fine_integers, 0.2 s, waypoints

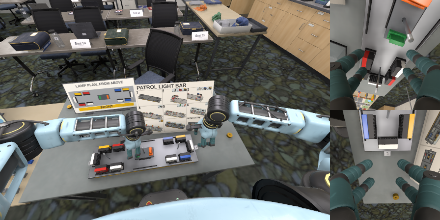R 341 -217 1000, 0 0 -100, 100 -1 0, 41, tips 19 -28 131, 19 29 131, -19 28 131, -19 -28 131. L 363 123 954, 0 30 -95, -95 -29 -9, 70, tips 19 43 131, 19 -43 131, -19 -41 131, -19 42 131. Base. Camera 127 -13 1531, 60 -9 -79, -15 -99 0
34125,-21689,100045,-22299,-22079,-46,4070,1854,-2830,13128,1857,2860,13086,-1857,2781,13110,-1857,-2784,13098,36332,12350,95371,-23245,17023,2609,6991,1860,4333,13085,1857,-4278,13116,-1857,-4143,13135,-1857,4169,13089,0,0,0

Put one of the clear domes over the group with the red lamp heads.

34147,-21641,100088,-22302,-22081,-45,4070,1854,-2830,13132,1857,2837,13085,-1857,2755,13120,-1857,-2720,13099,40203,15501,98252,-27173,10233,1248,7087,1860,4363,13084,1857,-4331,13113,-1857,-4310,13116,-1857,4249,13081,1,3,0
